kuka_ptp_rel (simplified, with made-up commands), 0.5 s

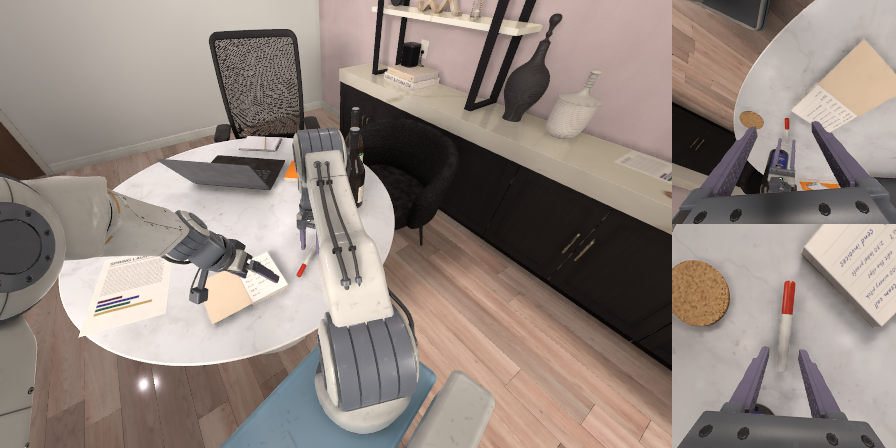R joints 36 68 74 6 46 27, 694 -458 30, -6 14 -99, 92 39 0, 42. L joints -43 41 100 41 27 -54, 617 -223 186, 1 -42 -91, 88 43 -19, 80. Torso joints 736. Camera 216 -61 731, 49 -53 -69, -74 -67 0

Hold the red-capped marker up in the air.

R: PTP_REL {A1 0.00, A2 0.80, A3 -0.11, A4 0.13, A5 -0.69, A6 0.11}
